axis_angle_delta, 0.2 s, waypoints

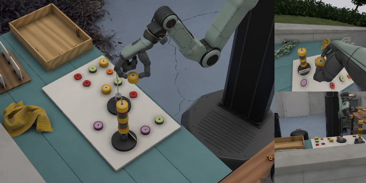R 632 -178 1012, 33 26 -91, 64 -77 1, 24, tips 22 26 129, 22 85 131, 8 53 76, -14 51 68. Camera 1543 618 2275, -51 -43 -74, -64 77 -1

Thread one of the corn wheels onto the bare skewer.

position: -0.6 -4.0 3.2; rotation: 0.48 0.73 0.49 0.3; gripper: 0.9; thumb: 0.0 0.5 -0.2; index: 0.1 -0.7 -0.2; middle: 0.0 0.0 0.0; ring: 0.0 0.0 0.1
